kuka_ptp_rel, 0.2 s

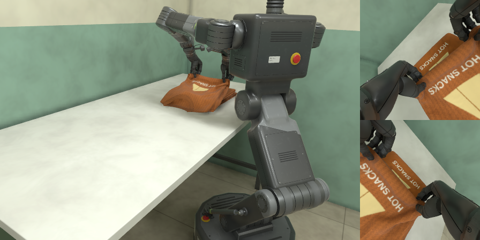R joints 102 13 -116 108 71 -85 137, 416 -39 112, -11 8 -99, 77 -62 -14, 4, tips 13 39 123, 22 57 126, 4 58 125, -13 53 122, -28 53 109. L joints 101 22 -122 73 121 -39 -25, 564 78 113, -7 12 -99, -49 86 14, 3, tips 20 -41 123, 21 -60 125, 4 -57 125, -13 -53 122, -28 -55 109. Torso joints 319. Base. Camera -963 747 481, 87 -33 -37, -34 -94 3

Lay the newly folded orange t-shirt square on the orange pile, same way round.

R: PTP_REL {A1 -0.71, A2 1.27, A3 -0.94, A4 -0.63, A5 -1.36, A6 1.13, A7 -1.14}
R: GRIP(0.0)
L: PTP_REL {A1 -1.87, A2 -2.13, A3 0.91, A4 -3.40, A5 0.21, A6 -0.43, A7 -0.83}
L: GRIP(0.0)
